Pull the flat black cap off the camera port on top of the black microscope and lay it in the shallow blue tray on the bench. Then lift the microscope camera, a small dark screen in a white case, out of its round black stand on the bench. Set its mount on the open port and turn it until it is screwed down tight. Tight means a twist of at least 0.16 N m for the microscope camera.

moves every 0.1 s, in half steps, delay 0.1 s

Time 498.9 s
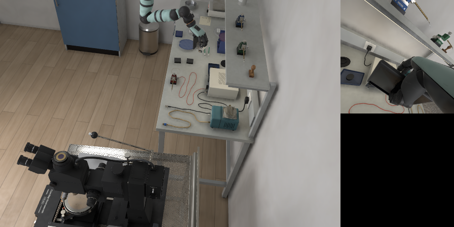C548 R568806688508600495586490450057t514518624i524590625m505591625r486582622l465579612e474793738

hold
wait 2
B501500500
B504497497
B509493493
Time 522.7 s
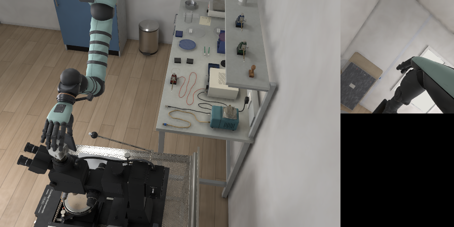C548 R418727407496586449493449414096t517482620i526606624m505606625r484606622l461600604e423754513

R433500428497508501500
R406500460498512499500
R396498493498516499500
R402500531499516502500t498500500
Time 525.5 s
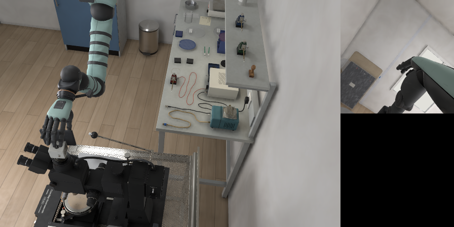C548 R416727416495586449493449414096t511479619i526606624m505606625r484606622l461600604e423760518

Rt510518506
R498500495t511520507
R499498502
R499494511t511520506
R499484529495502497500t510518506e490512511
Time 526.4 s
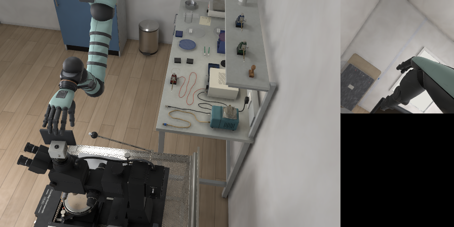C548 R417720429495583445491445417091t523500626i526606624m505606625r484606622l461600604e422764522

R512472596491500500500t493489497
R514484597491500500500
R514492592491498500500
R511496572493498501500
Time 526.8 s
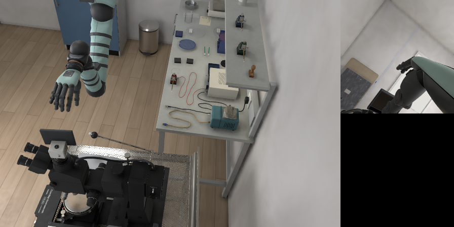C548 R420714450495579439492439422096t516489623i526606624m505606625r484606622l461600604e423770528

R507498548
R503500526500500500500
hold
R500500500500500500500
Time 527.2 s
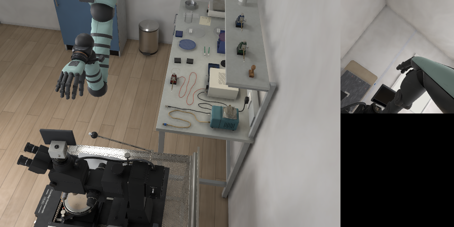C548 R421714459495577437492436423096t515488623i526606624m505606625r484606622l461600604e423772530

R500500500
hold
R500500500
hold
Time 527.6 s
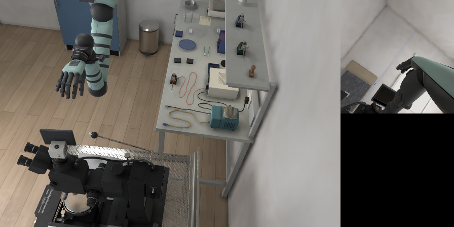C548 R421714459495577436492436423096t515488623i526606624m505606625r484606622l461600604e423772530

hold
hold
hold
hold
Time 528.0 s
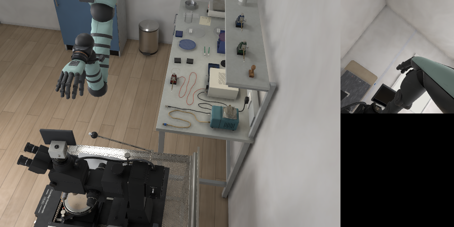C548 R421714459495577437492436423096t515488623i526606624m505606625r484606622l461600604e423772530

done
